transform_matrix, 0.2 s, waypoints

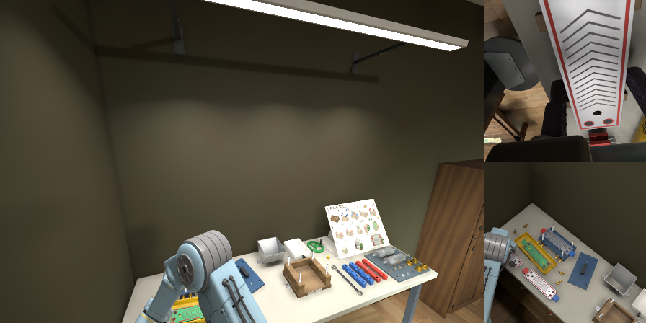R 467 301 26, 0 1 -100, 100 -1 0, 55. Base. Camera 29 158 773, 94 -27 -21, -28 -96 0
matrix: 0.008 1.000 -0.003 0.467 1.000 -0.008 0.005 0.301 0.005 -0.003 -1.000 0.026; gripper: 0.055
base: 0.000 0.000 0.000

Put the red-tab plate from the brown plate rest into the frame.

matrix: 0.018 1.000 -0.001 0.467 1.000 -0.018 -0.007 0.302 -0.007 -0.001 -1.000 0.026; gripper: 0.046
